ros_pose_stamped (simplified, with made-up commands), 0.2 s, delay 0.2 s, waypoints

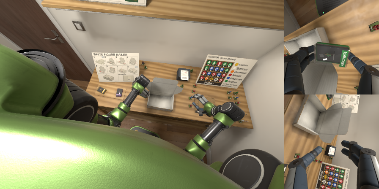R 459 -221 295, 51 65 -56, 39 40 83, 50, tips 0 -34 146, 12 33 146, -12 33 147. L 437 159 139, 0 -27 -96, 21 94 -27, 79, tips 0 48 145, 12 -48 147, -12 -48 147. Base. Head 22 67. Camera 87 22 999, 36 15 -92, 37 -93 0
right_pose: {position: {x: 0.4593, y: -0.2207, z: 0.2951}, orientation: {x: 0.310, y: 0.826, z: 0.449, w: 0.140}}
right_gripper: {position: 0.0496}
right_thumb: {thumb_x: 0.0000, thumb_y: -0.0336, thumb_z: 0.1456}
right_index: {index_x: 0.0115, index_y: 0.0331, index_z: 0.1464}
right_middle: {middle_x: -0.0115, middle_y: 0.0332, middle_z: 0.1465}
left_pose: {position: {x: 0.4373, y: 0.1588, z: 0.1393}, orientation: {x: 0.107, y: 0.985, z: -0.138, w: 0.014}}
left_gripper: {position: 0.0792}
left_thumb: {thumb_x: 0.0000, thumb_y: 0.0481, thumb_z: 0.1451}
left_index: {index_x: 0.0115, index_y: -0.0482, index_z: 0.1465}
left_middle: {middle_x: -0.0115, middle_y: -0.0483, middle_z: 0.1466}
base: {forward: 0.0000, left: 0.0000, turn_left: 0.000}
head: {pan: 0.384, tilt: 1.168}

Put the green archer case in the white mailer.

right_pose: {position: {x: 0.4594, y: -0.2204, z: 0.2952}, orientation: {x: 0.310, y: 0.825, z: 0.451, w: 0.140}}
right_gripper: {position: 0.0501}
right_thumb: {thumb_x: 0.0000, thumb_y: -0.0338, thumb_z: 0.1456}
right_index: {index_x: 0.0115, index_y: 0.0334, index_z: 0.1464}
right_middle: {middle_x: -0.0115, middle_y: 0.0335, middle_z: 0.1465}
left_pose: {position: {x: 0.4575, y: 0.0264, z: 0.1393}, orientation: {x: 0.477, y: 0.875, z: -0.081, w: -0.018}}
left_gripper: {position: 0.0640}
left_thumb: {thumb_x: 0.0000, thumb_y: 0.0231, thumb_z: 0.1421}
left_index: {index_x: 0.0115, index_y: -0.0268, index_z: 0.1449}
left_middle: {middle_x: -0.0115, middle_y: -0.0293, middle_z: 0.1455}
base: {forward: 0.0003, left: -0.0001, turn_left: -0.001}
head: {pan: 0.378, tilt: 1.164}
